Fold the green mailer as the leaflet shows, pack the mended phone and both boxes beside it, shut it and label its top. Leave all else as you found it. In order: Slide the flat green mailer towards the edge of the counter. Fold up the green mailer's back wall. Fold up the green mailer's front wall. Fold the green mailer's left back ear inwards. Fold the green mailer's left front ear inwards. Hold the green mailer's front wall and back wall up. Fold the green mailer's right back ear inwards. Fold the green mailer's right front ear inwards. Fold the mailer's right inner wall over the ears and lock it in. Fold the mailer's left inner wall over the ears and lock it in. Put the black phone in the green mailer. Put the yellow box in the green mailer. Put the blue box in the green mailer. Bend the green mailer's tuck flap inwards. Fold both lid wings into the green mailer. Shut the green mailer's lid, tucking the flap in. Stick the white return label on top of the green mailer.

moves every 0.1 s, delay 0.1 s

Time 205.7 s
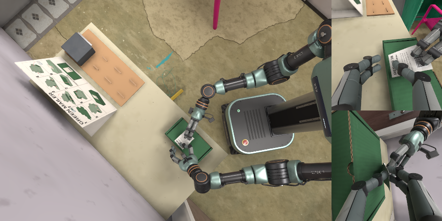C582 R529841268463525411475405483000t500494644i512508646m488508647e625809339 L516845254459567562584500555025t500521645i512479647m488480646e617793230

Rt500493503i500492497m500493496 L500508500
Rt500494501i500491496m500493496 L500506500
Rt500497498 L500505500t500501501
hold
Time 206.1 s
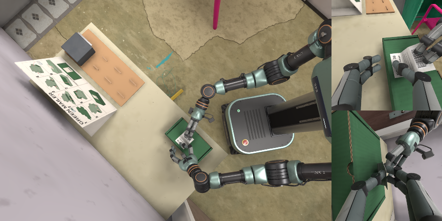C582 R528841268463526411475405483000t500488647i512504645m488504644e625809339 L516847254459567563584500555025t500521645i512479647m488480646e616792230

hold
L501505500
Rt500500499i500503501m500503502
Ri500501500m500501501
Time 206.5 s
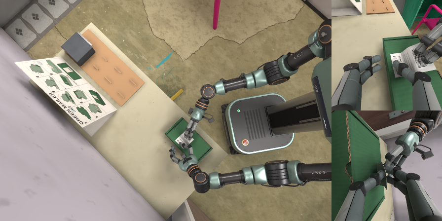C582 R528841268463526411475405482000t500488646i512503645m488503643e625808339 L516847254459566563584500555026t500522645i512479647m488480646e616792230

Rt500499500m500501500
Rt500497500i500500499m500501499
Rt500495500i500502499m500503499 Lt500500501
Rt500494500i500503500m500504500
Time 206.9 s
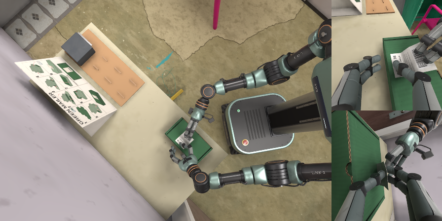C582 R528841268463526411475405483000t500488646i512506645m488505643e625808339 L516847254459566563584500555026t500522645i512479647m488480646e616792230

Rt500493500m500503500
Rt500492501i500502500m500501500
Rt500491501i500501500
Rt500490501
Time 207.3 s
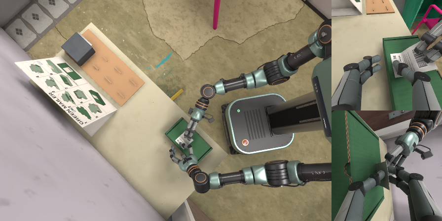C582 R528841268463526411475405483004t500487646i512509645m488508643e625808339 L516847254459566563584500555025t500522646i512479647m488480646e616792230

Rt500490501
Rt500490501
Rt500489501
hold
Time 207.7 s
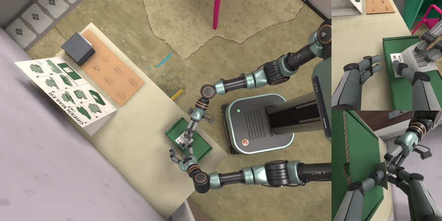C582 R528840268463525411475405483006t500485646i512509645m488508643e625808339 L516847254459566563584500555025t500522646i512479647m488480646e616792230

Rt500489501 Lt500500499
R504509505
R505510506
R506510507t500490502
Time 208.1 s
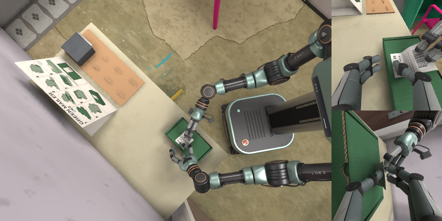C582 R528840268463526411475405483008t500483646i512509645m488508643e625808339 L516847254459566563584500555026t500522645i512479647m488480646e616792230

R507511508 Lt500499501
R508511509 Lt500499501
R508512510
R509512510t500492500
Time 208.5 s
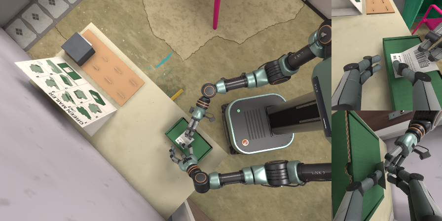C582 R529840269463525411476405483011t500480647i512509645m488508643e626809340 L516847254459566563584500555026t500522645i512479647m488480646e616792230

R510512511
R509510511t500495499
R509509511
R510505515t500493500
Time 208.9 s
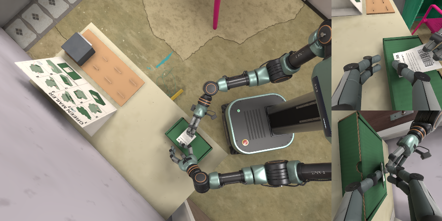C582 R532842272463526411475405483010t500481646i512509645m488508643e629810342 L515847254459566563584500555024t500520645i512479647m488480646e616792230

R512502519t500493501
R512499521t500495501
R509496518t500500501i500501500 Lt500501501
R506497511t500505500i500502500m500501501
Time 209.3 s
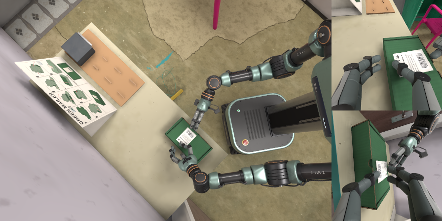C582 R536842280463525411475405483016t500475647i512509645m488508643e634812347 L515847254460567563584500554025t500521645i512479647m488480646e616792230

Rt500507499i500504501m500504502
Rt500507499i500504501m500505502
Rm500505502
R500499500i500502501 Lt500502500
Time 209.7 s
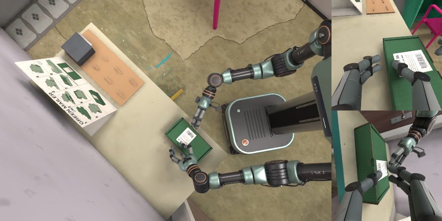C582 R537842282463525410476404483012t500482646i512512646m488511645e635812349 L515847254459567563584500555025t500521646i512479647m488480646e616792230

hold
hold
R499500500i500501500m500501501
hold
hold
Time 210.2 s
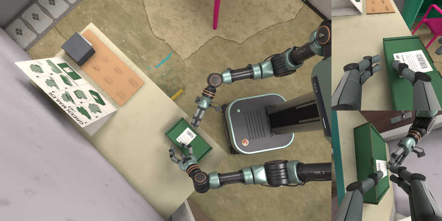C582 R537842282463525410476404483013t500484646i512514647m488514647e635812349 L515847254459567563584500555025t500522645i512479647m488480646e616792230

Lt500501501
hold
R502498504t500492500i500508500m500508500 L503502501498501502500
R503497511t500484500i500517500m500517500 L503498502497504504500
R504495518t500483500i500517500m500517500 L503494503495508507500
R506493522 L503489504493510510500t500502501
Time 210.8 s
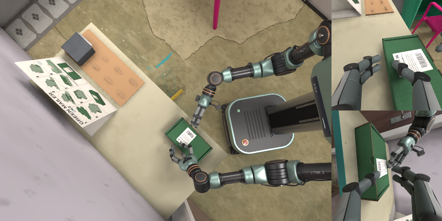C582 R537841284463525410475404483033t500474646i512525647m488524647e636813351 L516847255459567562586504551025t500521646i512479647m488480646e617793230

R505488527 L505488507491514514500
R502484532 L508493511488520519500t500499500
R497480536 L507499510489519518500
R495478538 L505504506494510509500t500499499
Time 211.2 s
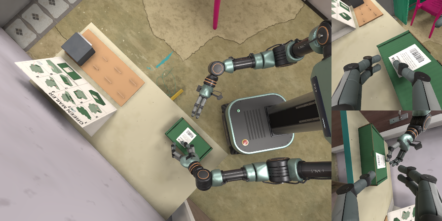C582 R538835298463525410476404483050t500466646i512533647m488532647e637813364 L518844258459567562591533525026t500522646i512479647m488480646e620796233

R494478536 L502507502
R495481530 L501508501500500500500
R497486520 L501507500
R499493509500500500500 L501506499t500502501
